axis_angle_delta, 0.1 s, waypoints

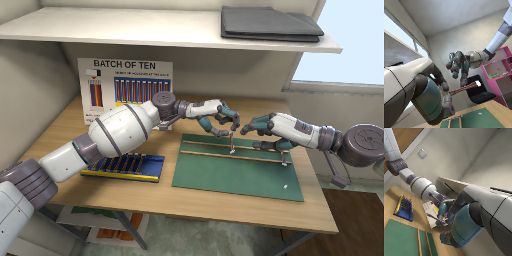R 575 -183 205, 39 55 -74, 31 67 67, 23, tips 21 28 153, 22 88 155, 9 54 93. L 629 -136 177, -32 -74 -59, 0 62 -78, 3, tips 25 -41 133, 27 -73 136, 8 -56 78. Base. Head 0 46. Camera 202 0 632, 70 0 -72, 0 -100 0

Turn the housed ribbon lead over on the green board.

right position: -0.6 2.2 0.2; rotation: 0.87 -0.10 0.48 7.3; gripper: 2.3; thumb: 0.0 0.0 0.0; index: 0.0 0.0 0.0; middle: 0.0 0.0 0.0
left position: 0.0 -0.1 -0.1; rotation: 0.99 0.14 -0.04 0.4; gripper: 0.0; thumb: 0.0 -0.6 -0.2; index: 0.1 0.6 -0.3; middle: 0.0 0.0 0.0
base: 0.0 0.0 0.0
head: 0.2 0.1
